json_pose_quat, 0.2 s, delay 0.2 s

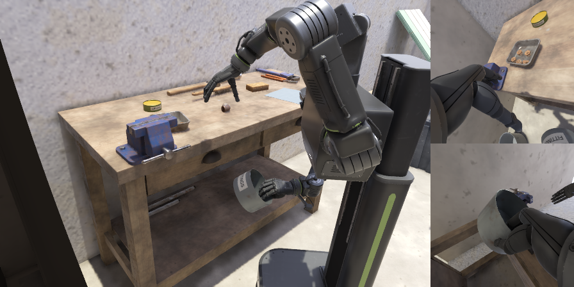R 241 -64 656, 82 -2 -58, 52 45 72, 0, tips 13 33 104, 18 43 105, 4 42 103, -11 45 101, -23 51 91. L 404 -73 1038, 0 0 -100, -100 0 0, 81, tips 13 10 103, 18 -89 104, 3 -90 105, -11 -90 102, -24 -88 86. Camera 350 855 1342, 7 -89 -45, -100 -9 1
{"right": {"position": [0.241, -0.064, 0.656], "rotation": [0.397, 0.470, 0.753, 0.232], "gripper": 0.000, "thumb": [0.013, 0.033, 0.104], "index": [0.018, 0.043, 0.105], "middle": [0.004, 0.042, 0.103], "ring": [-0.011, 0.045, 0.101], "little": [-0.023, 0.051, 0.091]}, "left": {"position": [0.404, -0.073, 1.038], "rotation": [0.000, 0.707, -0.707, -0.001], "gripper": 0.081, "thumb": [0.013, 0.010, 0.103], "index": [0.018, -0.089, 0.104], "middle": [0.003, -0.090, 0.105], "ring": [-0.011, -0.090, 0.102], "little": [-0.024, -0.088, 0.086]}}

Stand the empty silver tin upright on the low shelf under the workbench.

{"right": {"position": [0.241, -0.065, 0.645], "rotation": [0.398, 0.470, 0.753, 0.232], "thumb": [0.018, 0.068, 0.082], "index": [0.015, 0.019, 0.091], "middle": [0.005, 0.034, 0.099], "ring": [-0.010, 0.039, 0.098]}, "left": {"position": [0.405, -0.072, 1.026]}}
